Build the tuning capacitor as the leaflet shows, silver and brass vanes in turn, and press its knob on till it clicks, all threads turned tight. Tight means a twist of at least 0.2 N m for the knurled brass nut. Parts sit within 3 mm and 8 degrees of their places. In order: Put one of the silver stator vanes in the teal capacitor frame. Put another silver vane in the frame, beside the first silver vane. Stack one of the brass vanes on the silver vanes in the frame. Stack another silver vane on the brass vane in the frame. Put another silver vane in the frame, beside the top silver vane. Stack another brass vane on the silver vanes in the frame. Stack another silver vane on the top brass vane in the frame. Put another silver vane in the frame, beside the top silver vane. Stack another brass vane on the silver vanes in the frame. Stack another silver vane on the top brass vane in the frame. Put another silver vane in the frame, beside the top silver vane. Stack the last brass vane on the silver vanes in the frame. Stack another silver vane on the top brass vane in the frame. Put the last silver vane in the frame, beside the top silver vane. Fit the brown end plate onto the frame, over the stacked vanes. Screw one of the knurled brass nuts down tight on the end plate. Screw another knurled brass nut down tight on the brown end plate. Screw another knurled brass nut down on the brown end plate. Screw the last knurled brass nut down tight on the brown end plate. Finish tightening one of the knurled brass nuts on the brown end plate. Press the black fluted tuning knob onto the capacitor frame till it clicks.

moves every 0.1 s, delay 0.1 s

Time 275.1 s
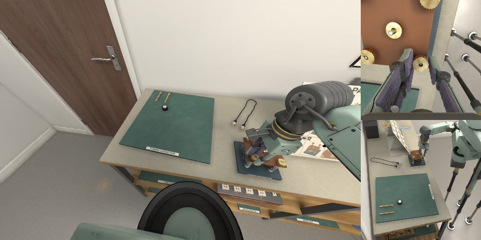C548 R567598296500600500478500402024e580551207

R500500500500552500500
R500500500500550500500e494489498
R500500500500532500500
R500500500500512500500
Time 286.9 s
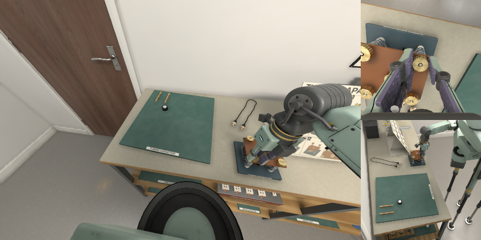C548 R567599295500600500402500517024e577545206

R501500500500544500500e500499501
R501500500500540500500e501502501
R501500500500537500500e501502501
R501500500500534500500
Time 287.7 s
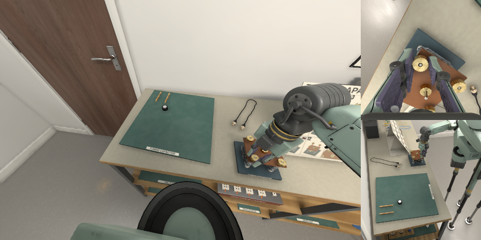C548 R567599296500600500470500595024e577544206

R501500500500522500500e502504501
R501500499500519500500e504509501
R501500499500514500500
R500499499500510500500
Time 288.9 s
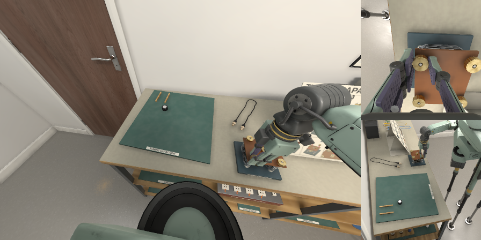C548 R567599296500600500518500598024e576543206

hold
hold
hold
hold
R500500500500499500510
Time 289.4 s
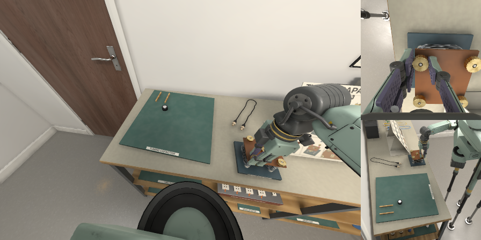C548 R567599296500600500517500599023e576543206

hold
hold
hold
hold
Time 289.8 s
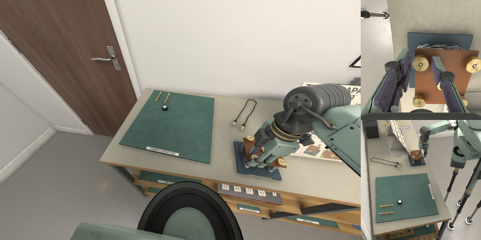C548 R567599296500600500516500599034e576543206

hold
R500488500500499500500
R500477504500497500500e505503507
R503480518500492500500e516510524
R507489533500487500500e520507539
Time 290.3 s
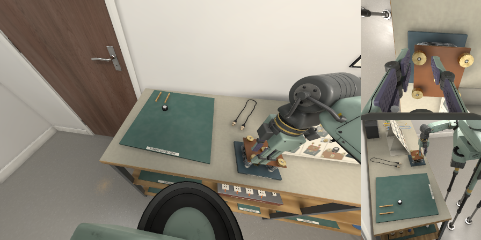C548 R568592299500600501510499599034e579545210

R508496541499485500500e518501544
R506500539499486500500e514501541
R505509529500488500500
R503517517501491499500
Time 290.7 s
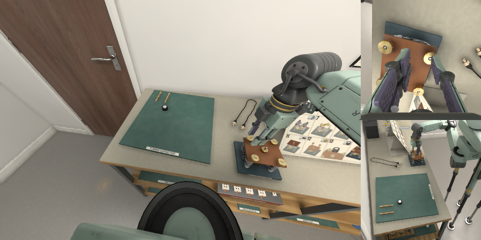C548 R571592314499600499489501599034e586546227

R501518507
R500515502
R500509500
hold
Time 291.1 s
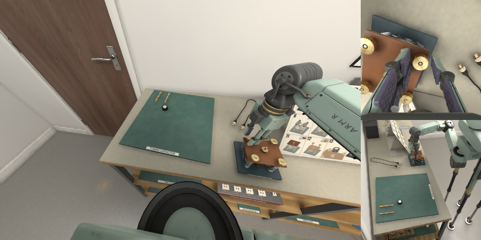C548 R571599316500600500486500599034e587549228

R500500500500500500500
hold
R500500500500500500479
hold
hold
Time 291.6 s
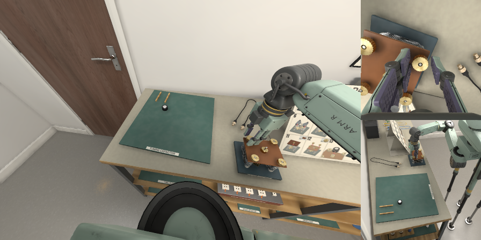C548 R571599316500600500486500599030e587549228

hold
hold
hold
hold
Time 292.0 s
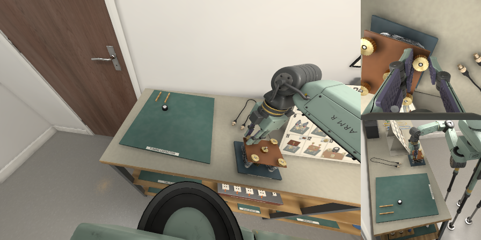C548 R571599316500600500486500599024e587549228

hold
R501500500500507500500
R501500500500514500500
R500500500500518500500
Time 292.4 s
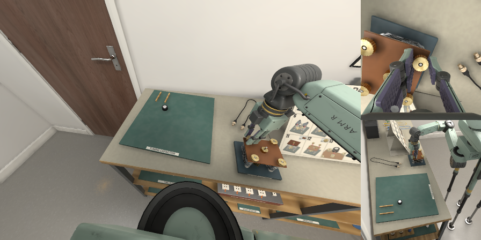C548 R571599316500600500492500600024e587548228

R500500500500518500500
R500500500500513500500
R500500500500497500500
hold
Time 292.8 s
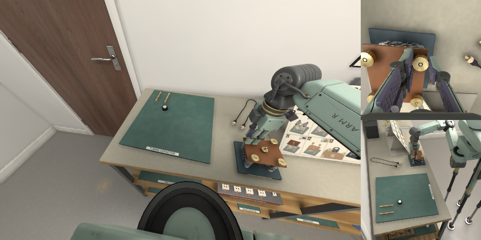C548 R571599316500600500511500599024e586546228

hold
hold
hold
R500500500500499500510
hold
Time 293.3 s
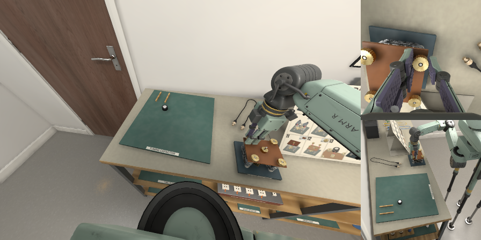C548 R571599316500600500506500600023e586546228

hold
hold
hold
hold
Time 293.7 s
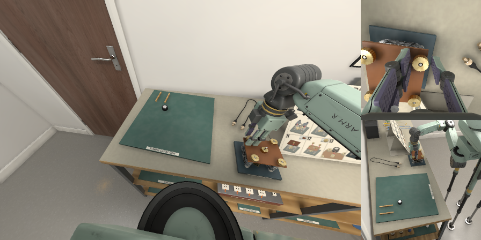C548 R571599316500600500505500600034e586546228

R500488500500500500516
R498477501500498500500
R490471507500488500500
R479473515500476500500
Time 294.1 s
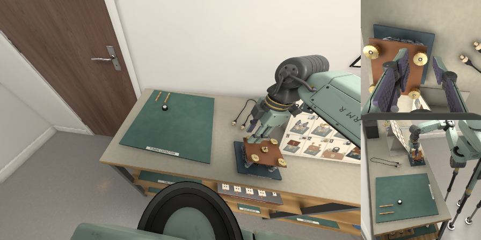C548 R570591318500600500497500600046e585543230

R466484524500466500500
R456495531500459500500
R452501535500457500500
R451503535500456500500
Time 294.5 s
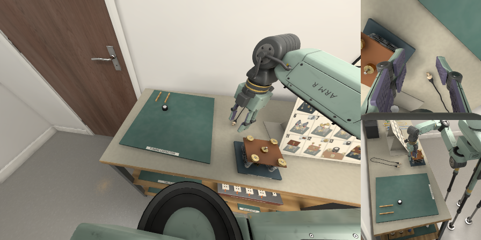C548 R552587330501600500444501583050e587543249

R450505534500456500500e497511560
R451507534500457501500
R451510535501457501500
R451511535501457501500
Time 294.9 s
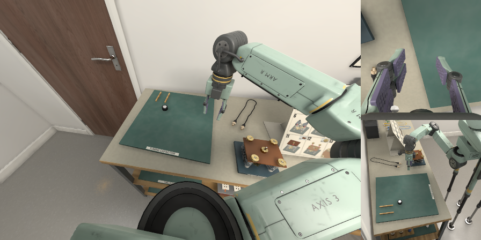C548 R531590346500600499405501530050e584548275

R451510534501456500500
R452510534501456500500
R451511534500456501500
R453511534500458501500e467504544
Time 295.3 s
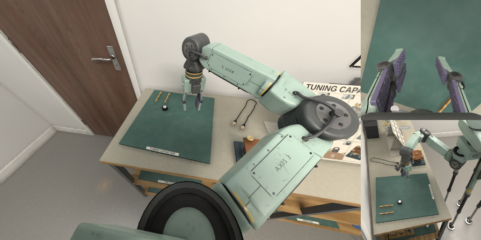C548 R510594361500600499406500465050e573552300

R453510534501458501500e465498538
R455509532502460501500
R461509528501465500500
R466510525501469500500
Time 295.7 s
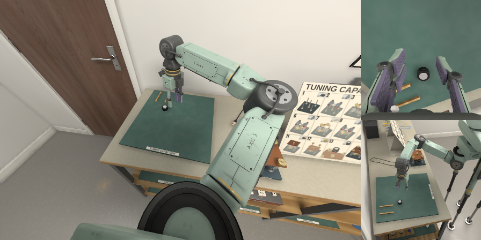C548 R491598375501600499443499418050e557554316

R472511521501473501500
R478512517501477501500
R486514512501485500500
R493515507501493500500
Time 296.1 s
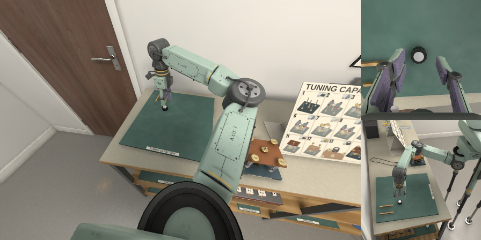C548 R481604382500600499474499403050e547558324

R498510503
R500503501501499501500
hold
hold
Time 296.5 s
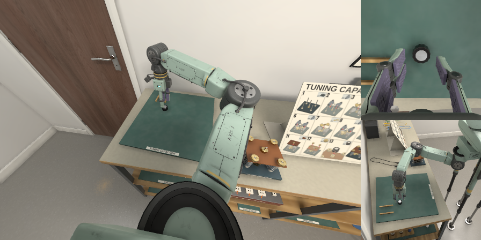C548 R480606383500600500477500403050e547559324

R500508499500501500500
R501516499
R501519499500501500500
R501517500
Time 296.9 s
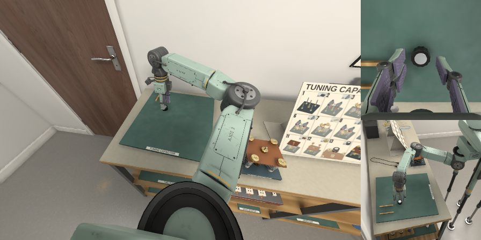C548 R480611382500600500475500403050e548562324

R500514500
R500511500
R500506500
hold
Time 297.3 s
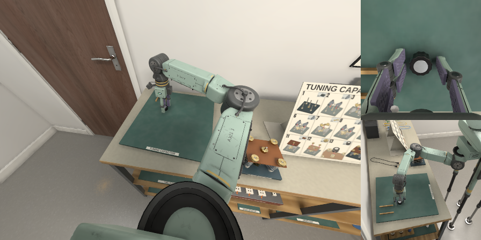C548 R480616382500600500475500403050e549564324

hold
R500500500500500500470
hold
hold
hold
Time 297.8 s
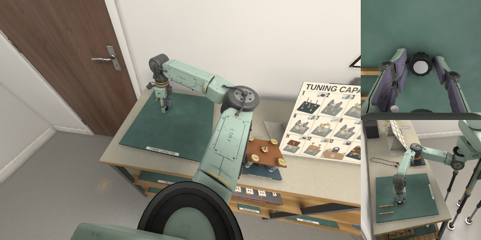C548 R480616382500600500475500403038e549564324

hold
hold
hold
hold
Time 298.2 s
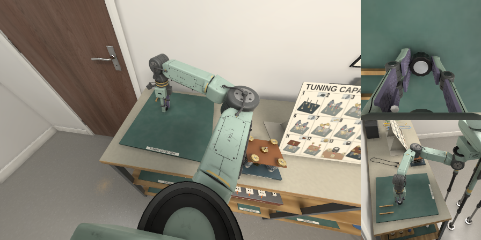C548 R480616382500600500475500403033e549564324

R500488500
R501475499
R508464493
R517462486
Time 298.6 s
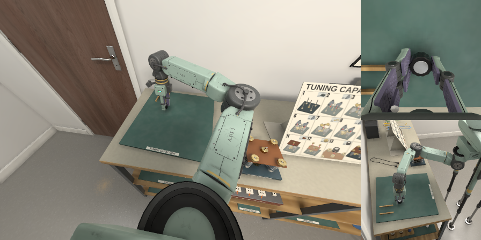C548 R481609382500600500475500403033e550559323

R532470476
R545481467499499500500
R551487462e544488458
R552488461499499500500e542483451
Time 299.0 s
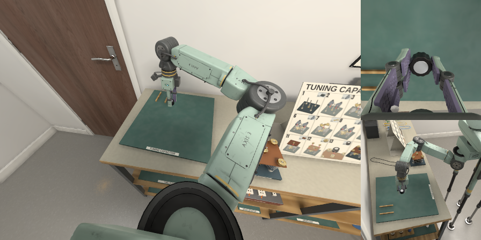C548 R496598370500600501476501403033e565554309

R552488460e539491450
R553488459499499500500e536499449
R554488460e532501447
R553488460498499499500e526490440
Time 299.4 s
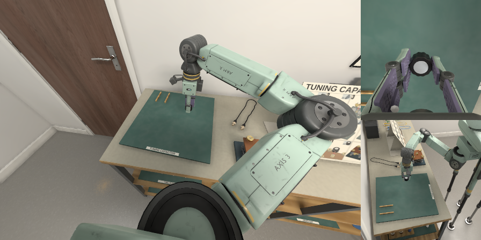C548 R518592353499600501477501403033e581551285

R553489460e521490438
R552488460499499500500e517496438
R552490461e511493435
R554492460499499500500e507497436
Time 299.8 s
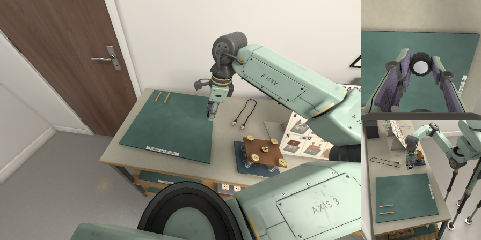C548 R541587335500600501478501402033e588548257

R552494461e501496438
R550497462499499500500e497497442
R547498464e496503449
R542499469500499499500e491497456
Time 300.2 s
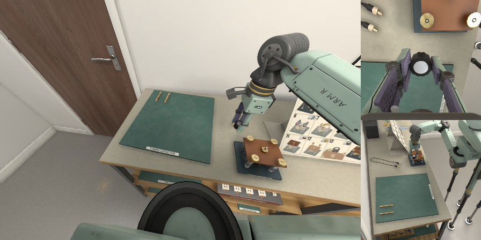C548 R562585318499600500480500402033e588549232

R537501473e490497463
R530502477e494504473
R524508482499500500500e497508481
R516513488e496502485
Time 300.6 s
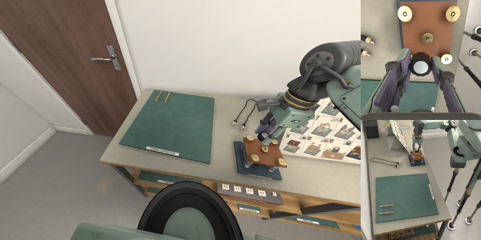C548 R577586306500600501480501402033e584550219

R508513495e495495490
R503510498e495493494
R500506500e498498497
Re499499499
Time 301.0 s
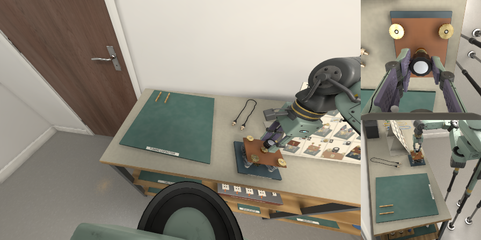C548 R581591304500600500480500402033e583548216

hold
hold
R500502499
R500505499
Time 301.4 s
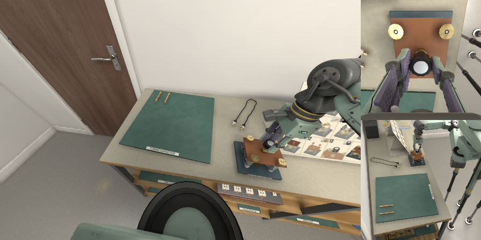C548 R580591304500600500480500402033e583548215

R500506500
R500505500
R500503500
hold
